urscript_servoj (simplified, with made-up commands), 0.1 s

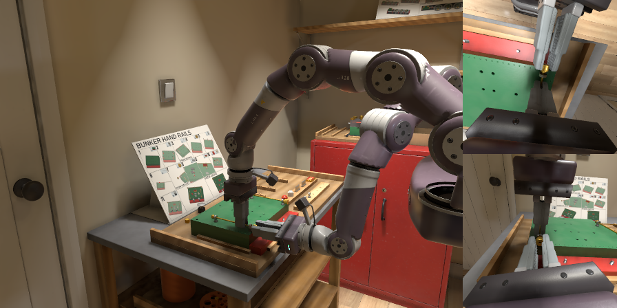R joints -57 63 47 54 60 -77 153, 490 132 82, 100 0 -9, 2 -97 25, 15. L joints -7 50 21 68 0 41 8, 544 133 88, 0 0 -100, -1 100 0, 3. Torso joints 770. Base. Camera 87 855 494, 54 -81 -24, -83 -55 -3
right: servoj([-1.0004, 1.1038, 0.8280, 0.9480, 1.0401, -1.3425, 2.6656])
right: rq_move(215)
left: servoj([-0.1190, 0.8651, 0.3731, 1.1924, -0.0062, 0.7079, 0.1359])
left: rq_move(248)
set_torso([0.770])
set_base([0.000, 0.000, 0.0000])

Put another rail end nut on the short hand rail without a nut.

right: servoj([-0.9986, 1.1082, 0.8269, 0.9431, 1.0384, -1.3406, 2.6724])
right: rq_move(254)
left: servoj([-0.1191, 0.8653, 0.3729, 1.1928, -0.0060, 0.7115, 0.1333])
left: rq_move(255)
